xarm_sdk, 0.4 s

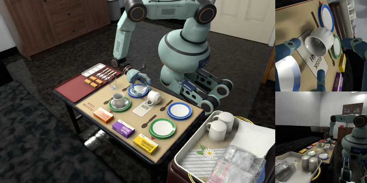R -126 -377 500, 91 -5 -41, 22 -79 58, 84, tips 0 -50 146, 44 25 146, -44 25 147. Base. Camera 533 -1086 1240, -57 55 -62, 74 67 -8
arm.set_servo_cartesian([-126.1, -376.7, 500.3, 125.6, -44.9, 60.3])
arm.set_gripper_position(505)
arm.move_thumb(0.0, -50.2, 146.3)
arm.move_index(43.6, 25.0, 146.1)
arm.move_middle(-43.6, 25.0, 146.7)
base.move(0.0, 0.0, 0.0)

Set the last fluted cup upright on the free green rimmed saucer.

arm.set_servo_cartesian([-111.5, -376.5, 494.8, 125.8, -44.9, 60.3])
arm.move_thumb(0.0, -51.2, 146.3)
arm.move_index(43.3, 24.8, 146.1)
arm.move_middle(-43.5, 24.9, 146.8)
base.move(-0.1, 0.0, 0.0)
